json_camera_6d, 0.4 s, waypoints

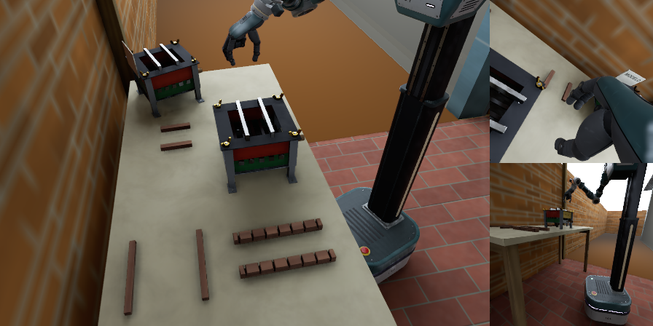R -4 -326 1083, 5 73 68, -99 14 -8, 55, tips 14 12 124, 23 82 126, 6 82 125, -10 40 66, -21 39 60. Base. Camera 1594, -4 -73 -68
{"arm": {"position": [-0.004, -0.326, 1.083], "rotation": [0.156, 0.669, -0.726, -0.987, 0.140, -0.084], "gripper": 0.055, "thumb": [0.014, 0.012, 0.124], "index": [0.023, 0.082, 0.126], "middle": [0.006, 0.082, 0.125], "ring": [-0.010, 0.040, 0.066], "little": [-0.021, 0.039, 0.060]}, "base": [0.000, 0.000, 0.000]}

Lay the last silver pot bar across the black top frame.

{"done": true}
